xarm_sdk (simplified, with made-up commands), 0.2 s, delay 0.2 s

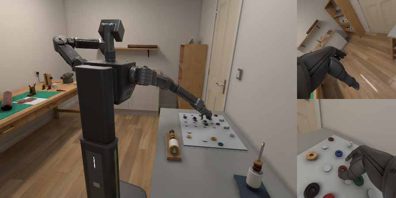R 547 -561 45, 42 15 -90, 35 -94 1, 25, tips 12 13 105, 12 66 105, 6 36 62, -8 34 55, -18 33 49. L 443 265 433, 0 0 -100, -100 0 0, 81, tips 13 10 103, 18 -89 104, 3 -89 105, -11 -90 102, -24 -88 86. Base. Camera -818 -605 626, 88 36 -31, 38 -92 2
right.set_servo_cartesian([547.1, -561.3, 44.7, 179.3, -26.1, 20.9])
right.set_gripper_position(265)
right.move_thumb(12.4, 13.1, 104.6)
right.move_index(12.4, 65.5, 105.2)
right.move_middle(5.6, 36.2, 62.4)
right.move_ring(-8.4, 34.0, 55.0)
right.move_little(-17.9, 33.2, 49.5)
left.set_servo_cartesian([443.3, 265.4, 432.7, 179.9, 0.0, -89.9])
left.set_gripper_position(850)
left.move_thumb(12.6, 10.3, 103.3)
left.move_index(17.8, -89.0, 104.3)
left.move_middle(3.4, -89.5, 105.3)
left.move_ring(-10.6, -90.1, 102.1)
left.move_little(-23.7, -87.8, 85.8)
base.move(0.0, 0.0, 0.0)

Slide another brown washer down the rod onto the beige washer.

right.set_servo_cartesian([547.2, -561.0, 20.7, 179.3, -26.1, 20.9])
right.move_thumb(12.2, 13.2, 104.6)
right.move_index(12.5, 65.6, 105.2)
right.move_middle(5.7, 36.2, 61.7)
right.move_ring(-8.4, 33.9, 55.7)
right.move_little(-17.7, 33.2, 49.6)
left.set_servo_cartesian([443.3, 265.4, 432.7, 180.0, -0.1, -89.9])
base.move(-0.2, -0.1, 0.0)
